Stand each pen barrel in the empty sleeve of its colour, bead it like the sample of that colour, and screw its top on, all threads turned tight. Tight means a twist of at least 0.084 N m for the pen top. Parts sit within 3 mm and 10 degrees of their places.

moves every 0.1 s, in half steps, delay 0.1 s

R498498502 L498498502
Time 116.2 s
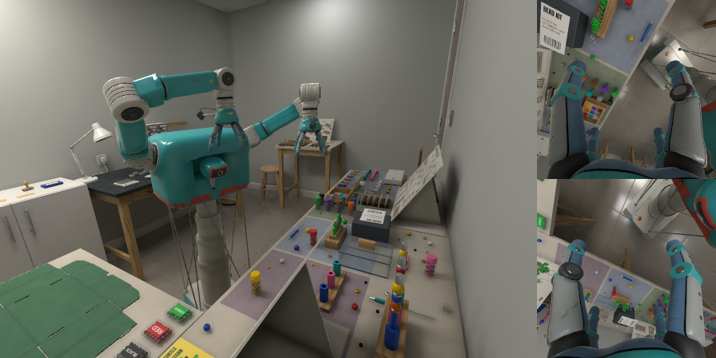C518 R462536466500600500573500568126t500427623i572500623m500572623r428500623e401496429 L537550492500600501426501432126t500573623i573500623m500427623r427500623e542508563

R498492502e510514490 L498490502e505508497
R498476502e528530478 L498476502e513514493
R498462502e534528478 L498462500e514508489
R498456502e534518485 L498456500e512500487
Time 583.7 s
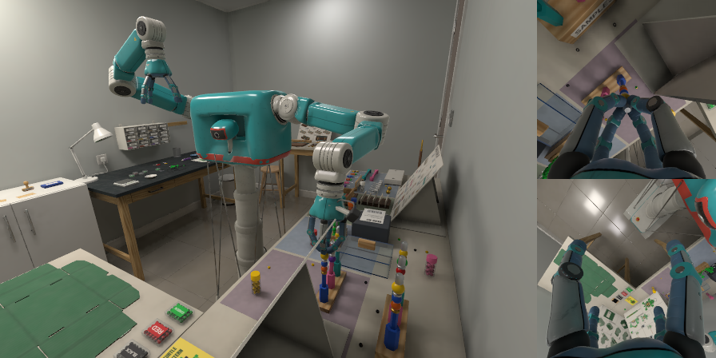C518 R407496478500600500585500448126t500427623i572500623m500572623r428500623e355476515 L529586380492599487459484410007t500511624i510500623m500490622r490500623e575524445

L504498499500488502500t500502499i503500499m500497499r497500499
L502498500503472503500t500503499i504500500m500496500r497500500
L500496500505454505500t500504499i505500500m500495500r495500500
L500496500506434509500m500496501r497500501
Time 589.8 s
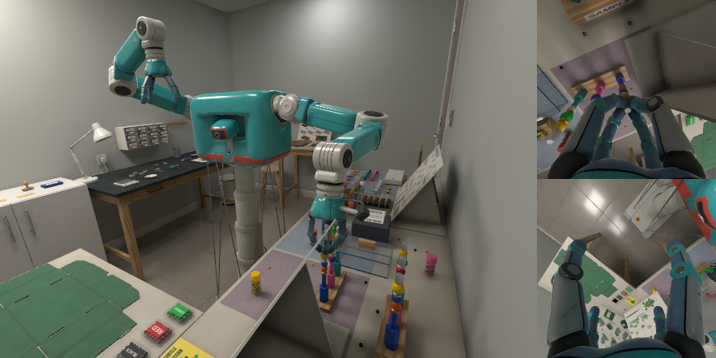C518 R407496478499600500585500448126t500427623i572500623m500572623r428500623e355476515 L529586380492599487483485403005t500510623i509500623m500491622r490500623e575525445

L503496505497542495500t499480486i472498479m497528479r531499475
L503496505498520498500t499479486i472499479m497528479r531499475
Lt499479486i472499479m497528479r531499475
Lt499479485i472499478m497528479r531499474
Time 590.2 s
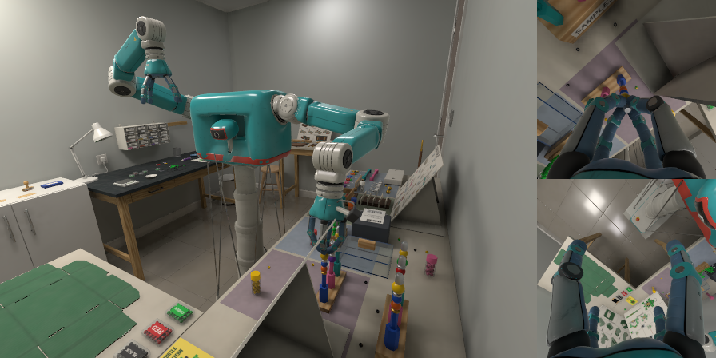C518 R407496478500600500585500448126t500427623i572500623m500572623r428500623e355476515 L529586380492599487460484410005t500510623i509500623m500491622r490500623e575524445

Lt499479485i472499478m497528479r531499474
Lt500489493i484499491m498515491r518499489
L503496503t500500501i499500500m500501500r500500501
L504496501500498500500t500501500i501500500m500499500r499500500
L504496499500494500500t500502500i502500500m500498500r498500500
L502498500502482502500t500503499i503500500m500496500r497500499
L502498500503464505500t500505499i506500499m500494500r495500499e498512502
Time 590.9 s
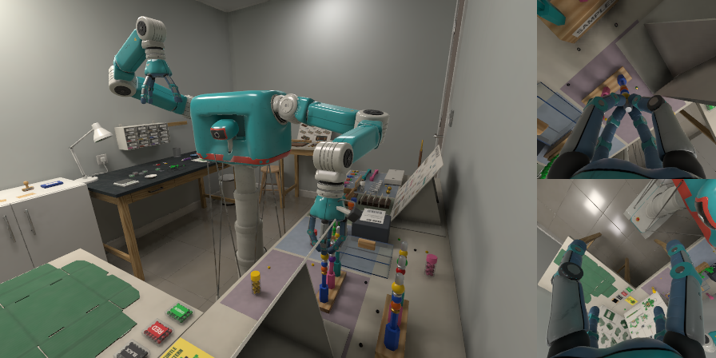C518 R407496478500600500585500448126t500427623i572500623m500572623r428500623e355476515 L529586380492599487461485409010t500513624i511500624m500489623r488500624e575524445

L500496500504444509500
L500496502506424511500t500502500i504500500r497500500
L500498502509412512500
L500498502509410512500
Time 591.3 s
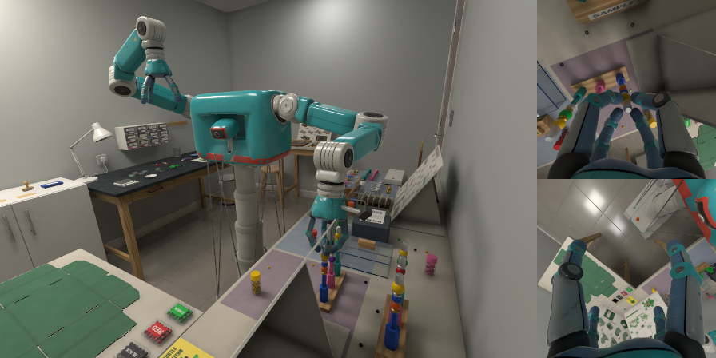C518 R407496478499600500585500448126t500427623i572500623m500572623r428500623e355475515 L529586379492599487502487401020t500517623i516500623m500484623r483500623e575526445

L502498502509410512500
L500496502507410513500
L500498502509408512500
L500498500509408512500
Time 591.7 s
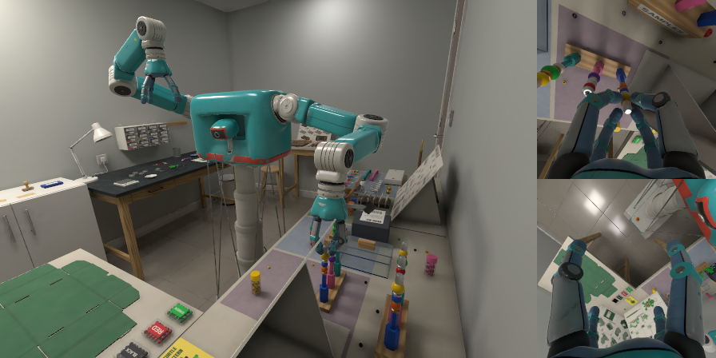C518 R407496478499600500585500448126t500427623i572500623m500572623r428500623e355475515 L529586380492599486566495425020t500517623i517500623m500483623r483500623e575527446

L500498500509410512500
L500498502509410512500e497518503
L502496502509408512500
L500498502507408513500
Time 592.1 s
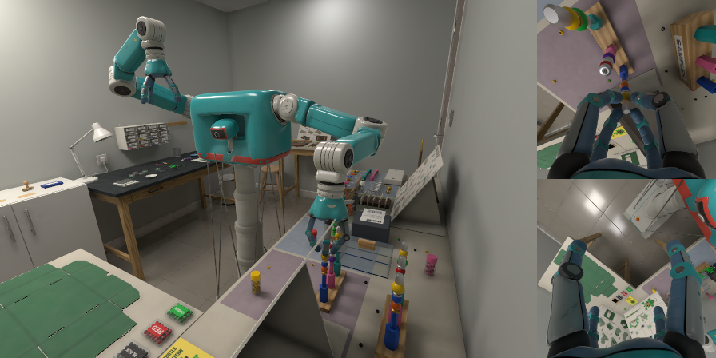C518 R407496478499600500585500448126t500427623i572500623m500572623r428500623e355475515 L529586379492599487599506485020t500517623i517500623m500483623r483500623e574530446

L500496502506418511500
L500498502506436509500
L500498500503458505500
hold
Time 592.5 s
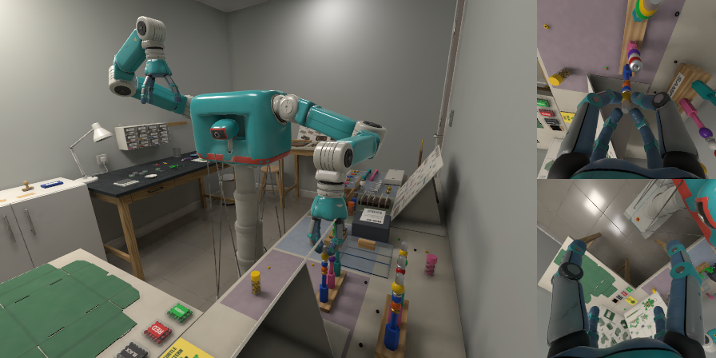C518 R407496478499600500585500448126t500427623i572500623m500572623r428500623e355475515 L529586380492599486591513540020t500517623i517500623m500483623r483500623e574533447

L500496502500496502500
hold
hold
Lt500495500i495500500m500504500r505500500
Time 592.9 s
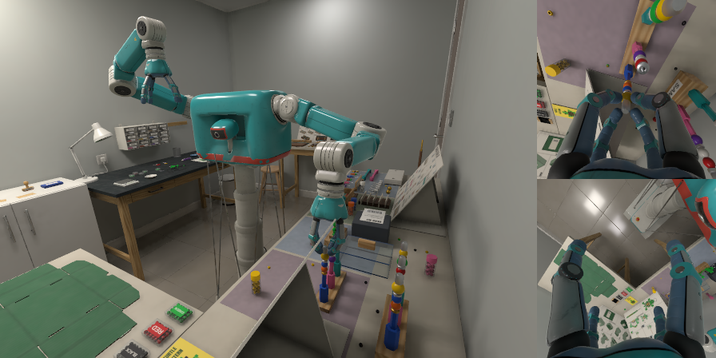C518 R407496478499600500585500448126t500427623i572500623m500572623r428500623e355475515 L529586380492599486584514552020t500517623i517500623m500483623r483500623e574533447

hold
Lt500495500i494500500m500505500r505500500
Lt500495500i494500500m500505500r505500500
Lt500495500i494500500m500505500r505500500
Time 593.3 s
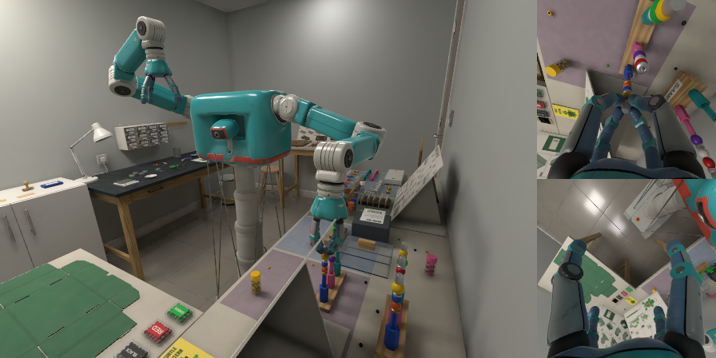C518 R407496478499600500585500448126t500427623i572500623m500572623r428500623e355475515 L529586380492599486584514552012t500512623i513500624m500486623r487500623e574533447

Lt500495500i498500500m500500499r501500500
Lt500492495i487500492m500513493r513500493
Lt500485489i476500483m500524484r524500483
Lt500480484i469500475m500532476r531500475
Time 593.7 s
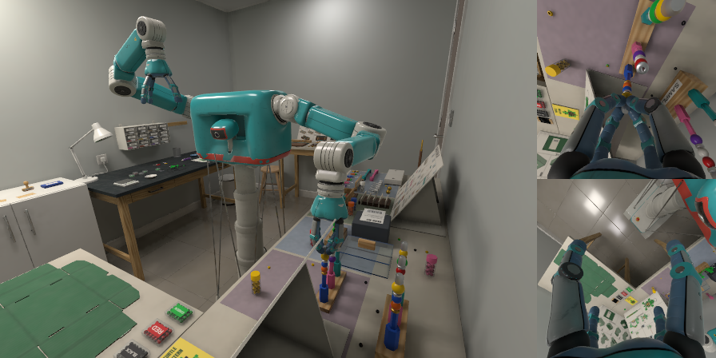C518 R407496478499600500585500448126t500427623i572500623m500572623r428500623e355475515 L529586380492599486584514552007t500508623i509500623m500488623r489500624e574533447

Lt500481486i471500477
Lm500531476
Lt500483488
Lr530499476
hold
L500498502
L499498504i473499478m499532475r530499476
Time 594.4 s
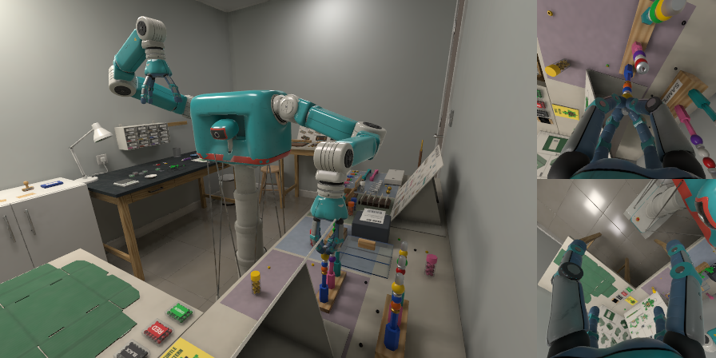C518 R407496478499600500585500448126t500427623i572500623m500572623r428500623e355475515 L529586380492599486584514552005t500507621i508500622m500488623r490500623e574533447

L499498506500512498500
L501498504497536495500i473499478m499532475r530499476
L500498502494552493500t500484489i473499479m499531477r530499477
L499498504494554493500i473498479m499531476r530498477
